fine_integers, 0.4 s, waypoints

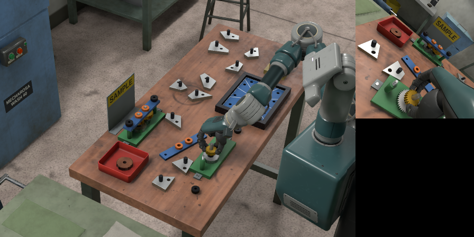R 417 -22 58, -2 0 -100, 98 19 -2, 26, tips 14 27 124, 24 67 125, 6 68 125, -10 43 56, -22 42 51. Base. Camera -361 1112 1347, 48 -59 -65, -76 -65 3
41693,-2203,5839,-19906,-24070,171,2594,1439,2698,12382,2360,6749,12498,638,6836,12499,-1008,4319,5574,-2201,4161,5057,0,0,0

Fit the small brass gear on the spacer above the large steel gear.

41710,-2188,5849,-19909,-24067,174,3165,1412,2392,12404,2370,7094,12509,640,7183,12520,-1019,4342,5562,-2162,4162,5049,-2,2,1
